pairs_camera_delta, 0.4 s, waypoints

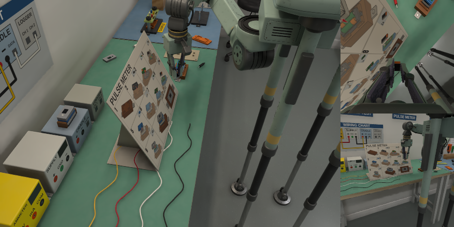R 23 -151 1073, -1 74 67, 92 -26 30, 15. Base. Camera 1550, 1 -73 -68

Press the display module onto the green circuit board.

position x=+21 y=-98 z=+129 rotation rx=+0.0 ry=+17.9 rz=+16.1 grip=-15 | base forward=+0 left=+0 turn_left=+0.0
